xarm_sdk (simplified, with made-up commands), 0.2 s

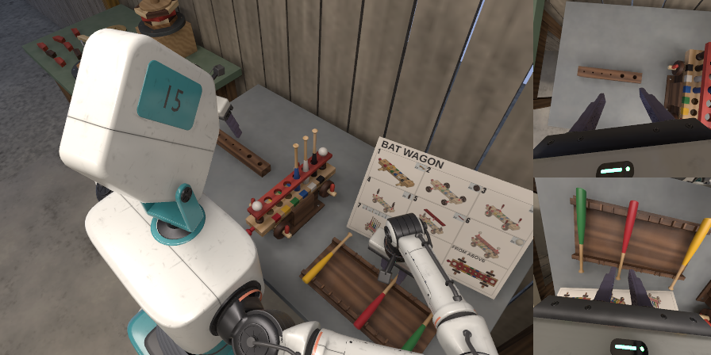R 425 -299 104, 15 -2 -99, -4 100 -2, 30. L 424 333 241, 33 8 -94, 25 -97 0, 80. Base. Camera -34 -402 987, 41 50 -76, 71 -70 -9
right.set_servo_cartesian([424.7, -298.6, 104.4, -178.6, 8.4, -177.6])
right.set_gripper_position(197)
left.set_servo_cartesian([424.0, 332.6, 241.4, 179.9, -19.8, 14.4])
left.set_gripper_position(531)
base.move(0.0, 0.0, 0.0)

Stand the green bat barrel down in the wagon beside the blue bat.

right.set_servo_cartesian([422.1, -349.4, 86.9, -177.9, -0.7, -178.8])
left.set_servo_cartesian([424.1, 332.4, 241.5, 180.0, -19.8, 14.4])
base.move(-0.2, 0.0, 0.0)
